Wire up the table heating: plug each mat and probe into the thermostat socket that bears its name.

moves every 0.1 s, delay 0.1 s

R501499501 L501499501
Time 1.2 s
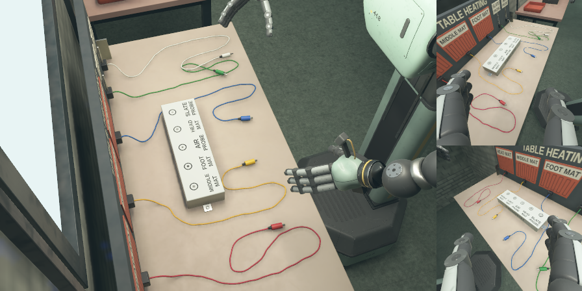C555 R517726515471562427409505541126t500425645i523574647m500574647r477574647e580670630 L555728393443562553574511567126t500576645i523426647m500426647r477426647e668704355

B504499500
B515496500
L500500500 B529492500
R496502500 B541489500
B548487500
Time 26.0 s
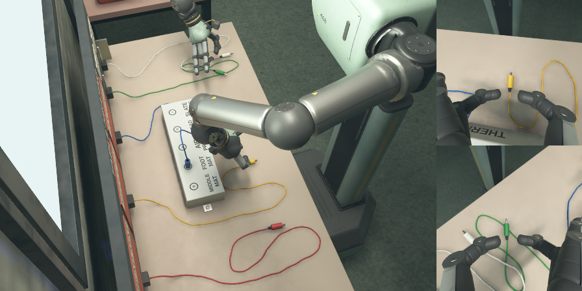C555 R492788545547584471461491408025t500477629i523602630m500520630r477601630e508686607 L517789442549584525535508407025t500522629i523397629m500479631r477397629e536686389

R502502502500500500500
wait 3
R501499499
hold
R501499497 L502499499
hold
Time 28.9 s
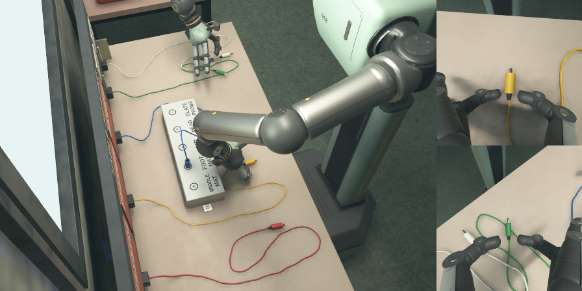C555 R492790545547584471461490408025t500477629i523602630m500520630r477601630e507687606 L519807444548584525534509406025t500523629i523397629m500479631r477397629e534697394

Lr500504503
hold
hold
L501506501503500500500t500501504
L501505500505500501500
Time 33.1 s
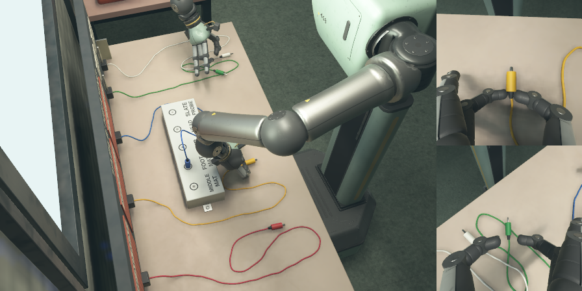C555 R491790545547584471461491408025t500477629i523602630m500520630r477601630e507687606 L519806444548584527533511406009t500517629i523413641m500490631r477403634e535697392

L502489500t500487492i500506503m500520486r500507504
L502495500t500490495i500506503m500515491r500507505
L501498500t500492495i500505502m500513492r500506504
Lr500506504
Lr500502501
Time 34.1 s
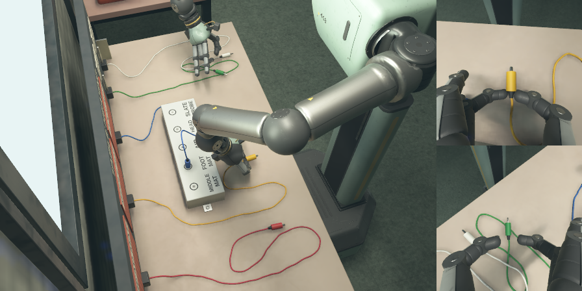C555 R492790545547584471461491408025t500477629i523602630m500520630r477601630e507687606 L519800444546585525533510406009t500517630i523423645m500490632r477414642e536693390

L494464493496503519500r500504502
L492463491495504521500
L490465490495504521500r500501500
L488469488495504521500r500501500
L486473487495504521500r500502501e518477486
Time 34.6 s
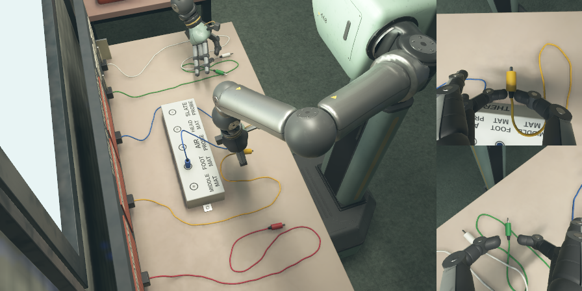C555 R492789545547584471461490408025t500477629i523602630m500520630r477601630e507687606 L514783439516597516524512404009t500517630i523422645m500490632r477419644e545676378

L485476486495504521500e518480487
L484479485495504521500r500503501e517486488
L484483484495503522500
L483487483495503522500
L482490483494504522500
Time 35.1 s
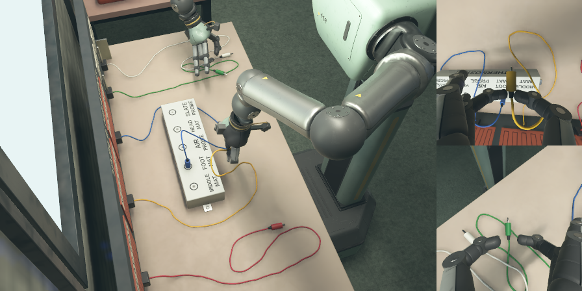C555 R492789545547584471461490408025t500477629i523602630m500520630r477601630e507687606 L504771432478597507512510401009t500517630i523422645m500490632r477422645e555667370

L481494483495504521500
L482498484495504521500t500491495m500514491
L482501484495504522500e518519484
L483504485495504522500t500489494m500517489
L483506486495504521500t500488492m500519487
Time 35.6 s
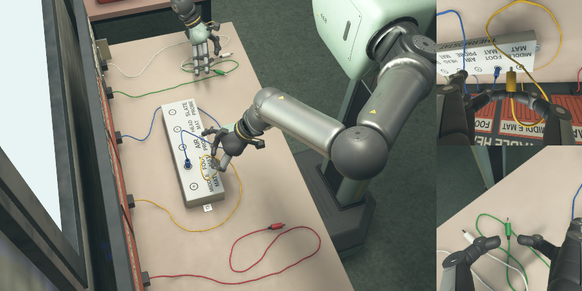C555 R492789545547584471461491408025t500477629i523602630m500520630r477601630e507687606 L492768423442581501502503400009t500517630i523422645m500490632r477423645e565673362

L484509487495503520500t500486491m500521485e526542482
L483514487496503517500t500484490m500523483e526548487
L481519486497502514500t500483489m500525481e518548494
L482519488498502510500e509539500
L485519492499501506500e500525503
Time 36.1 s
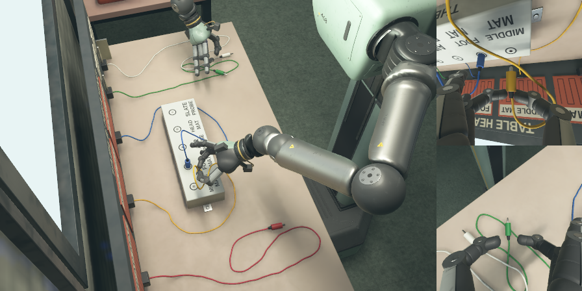C555 R492789545547584471461490408025t500477629i523602630m500520630r477601630e507687606 L482774416419559499498495400009t500516630i523422645m500490632r477423645e577694355

L490513497e495513504
L495507500t500485491i500501500m500523484
L499502500t500489493i500502501m500517489r500502501
Lt500490494m500516490
Lt500488493m500518488r500501501
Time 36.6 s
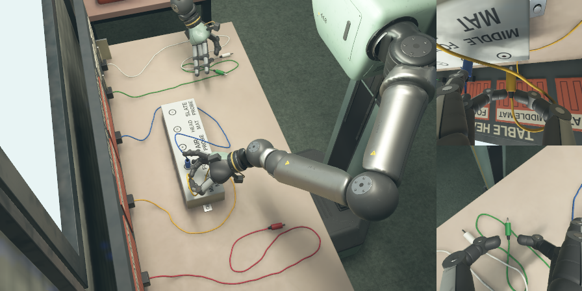C555 R492790545547584471461491408025t500477629i523602630m500520630r477601630e507687606 L477780414416554499497495400009t500516630i523423646m500490632r477422645e576701356

Lt500487492i500500499m500520486
L501500500499500500500t500486491i500497498m500522485r500497499
Li500486492r500486493
Li500486492r500486492
Li500486492r500486491
Li500487491r500490493
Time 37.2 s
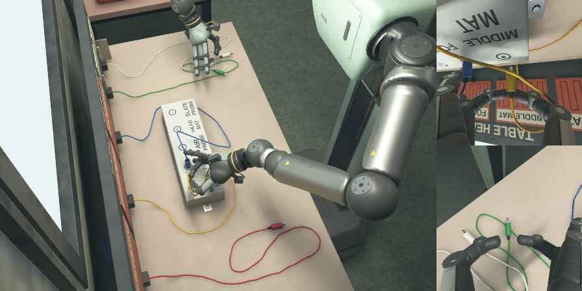C555 R492790545547584471461491408025t500477629i523602630m500520630r477601630e507687606 L477780414416554499497494400009t500516630i523414641m500490632r477414642e576701356

Li500489492r500488491
Li500491493r500489491
hold
Li500496497
hold
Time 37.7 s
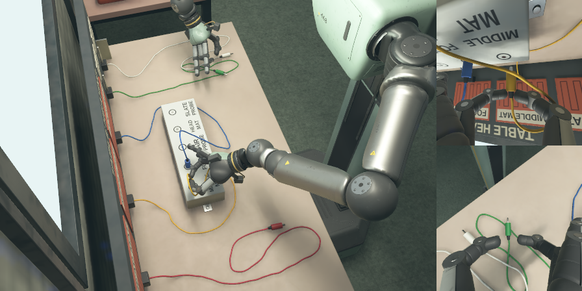C555 R492789545547584471461491408025t500477629i523602630m500520630r477601630e507687606 L477780414416554499497494400009t500516630i523400631m500490632r477399631e576701356

hold
L502500501
L503502503
L504505506
L505507508
L504508506
